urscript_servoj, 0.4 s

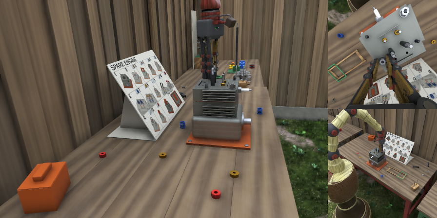R joints 12 16 32 92 0 40 16, 571 -117 204, -1 0 -100, 48 88 0, 21. Torso joints 271. Base. Camera 446 755 381, 32 -89 -33, -95 -31 -7
servoj([0.2140, 0.2761, 0.5620, 1.6143, -0.0014, 0.6910, 0.2878])
rq_move(214)
set_torso([0.271])
set_base([0.000, 0.000, 0.0000])

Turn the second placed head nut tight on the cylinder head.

servoj([0.2141, 0.2762, 0.5613, 1.6139, -0.0011, 0.6941, 0.2664])
rq_move(239)
set_base([0.000, 0.000, 0.0002])
